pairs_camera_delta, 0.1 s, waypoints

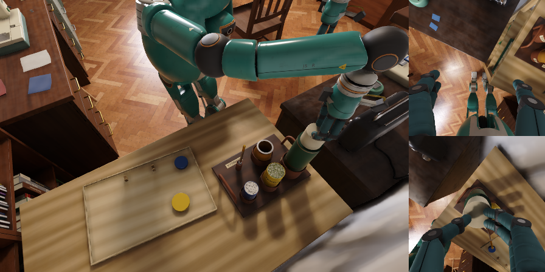R 306 -22 553, 4 53 85, -28 82 -50, 21, tips 0 -18 144, 12 19 145, -12 19 145. L 388 -313 718, 3 54 84, -61 68 -41, 126, tips 0 75 145, 12 -74 147, -12 -74 147. Base. Camera 742, -3 -53 -84

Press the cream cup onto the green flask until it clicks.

R: position x=+1 y=+9 z=+11 rotation rx=+0.2 ry=-0.4 rz=+0.1 grip=-20 thumb thumb_x=+0 thumb_y=+11 thumb_z=-4 index index_x=+0 index_y=-9 index_z=-3 middle middle_x=+0 middle_y=-9 middle_z=-3 | L: position x=+2 y=+0 z=-3 rotation rx=+0.1 ry=+0.3 rz=-0.1 | base forward=+0 left=+0 turn_left=+0.0
